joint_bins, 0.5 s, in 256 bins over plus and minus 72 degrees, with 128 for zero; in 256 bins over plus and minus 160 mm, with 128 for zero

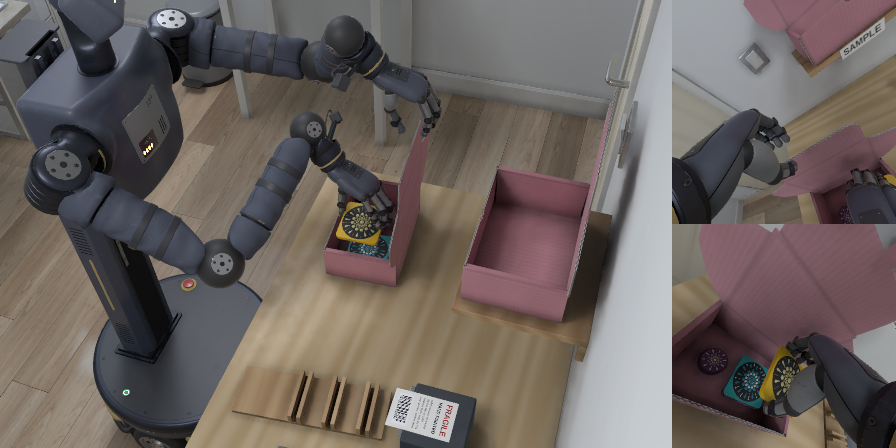R joints 57 -1 -60 92 11 -108 56, 557 47 128, 5 -16 -99, 100 -2 5, 85, tips 16 -1 124, 21 99 125, 4 99 125, -12 93 122, -27 92 108. L joints 76 16 -40 90 30 -105 41, 644 106 334, 14 1 -99, -99 -4 -14, 30, tips 15 -24 125, 21 -69 125, 4 -69 125, -12 -69 121, -27 -71 109. Torso joints 661. Base. Camera 931 -977 1313, -26 62 -74, 94 33 -6

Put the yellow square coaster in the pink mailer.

134 124 123 119 136 129 127 185 128 128 128 128 128 128 128 128 128 128 128 128 128 128 128 128 128 128 128 128 128 128 80 128 128 128 128 128 128 128 128 128 128 128 128 128 128 128 127 128 128 128
